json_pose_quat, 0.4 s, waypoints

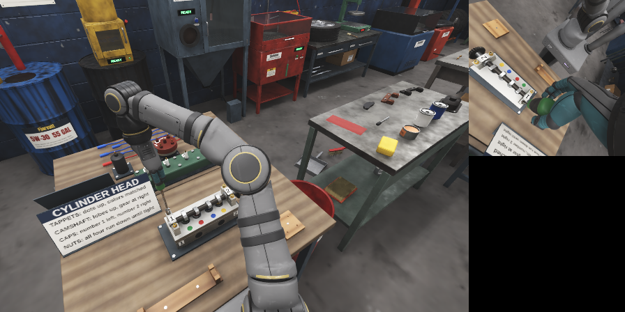R 508 52 309, 41 -1 -91, -91 3 -41, 39, tips 13 14 105, 20 65 105, 6 66 105. Base. Camera 11 113 754, 64 -41 -65, -54 -84 0
{"arm": {"position": [0.508, 0.052, 0.309], "rotation": [0.147, -0.679, 0.703, -0.149], "gripper": 0.039, "thumb": [0.013, 0.014, 0.105], "index": [0.020, 0.065, 0.105], "middle": [0.006, 0.066, 0.105]}, "base": [0.000, 0.000, 0.000]}

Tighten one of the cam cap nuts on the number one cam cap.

{"arm": {"position": [0.508, 0.051, 0.309], "rotation": [0.128, -0.578, 0.789, -0.163], "gripper": 0.027, "thumb": [0.012, 0.020, 0.105], "index": [0.020, 0.058, 0.105], "middle": [0.006, 0.059, 0.105]}}
